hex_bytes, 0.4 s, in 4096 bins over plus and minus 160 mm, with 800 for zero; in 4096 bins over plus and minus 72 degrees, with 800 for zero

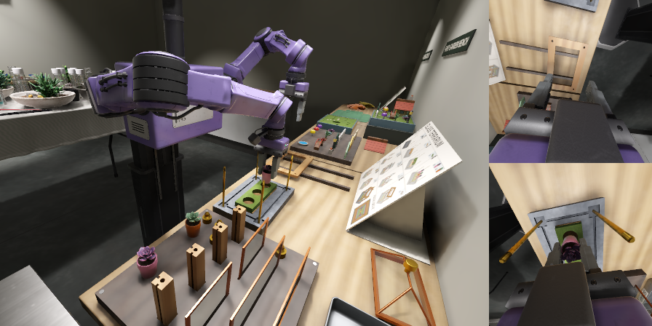R 98 329 629, -1 100 -1, 85 0 -53, 35. L 184 186 827, 0 100 0, -85 0 53, 67. Base. Camera 392, 3 43 90, 100 -7 0

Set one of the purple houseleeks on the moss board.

8077FF811800800800A68800800800800800800495800800800
